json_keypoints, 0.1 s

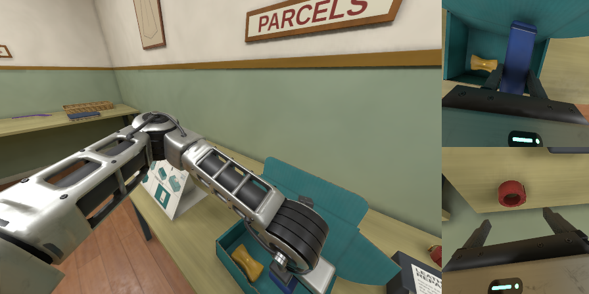R 552 -527 110, 61 -7 -79, 13 99 1, 110. L 337 -49 146, 32 -17 -93, -48 -88 0, 50. Base. Camera 125 33 525, 83 32 -46, 36 -93 0
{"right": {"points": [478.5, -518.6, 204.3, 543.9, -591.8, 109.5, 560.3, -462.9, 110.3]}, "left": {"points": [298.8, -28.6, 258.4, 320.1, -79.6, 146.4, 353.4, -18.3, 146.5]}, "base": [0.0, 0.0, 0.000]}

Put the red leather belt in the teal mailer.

{"right": {"points": [488.7, -520.0, 184.3, 554.1, -593.3, 89.5, 570.5, -464.3, 90.3]}, "left": {"points": [298.2, -29.8, 243.4, 323.0, -74.4, 131.4, 349.3, -26.1, 131.5]}, "base": [-0.1, 0.0, 0.000]}
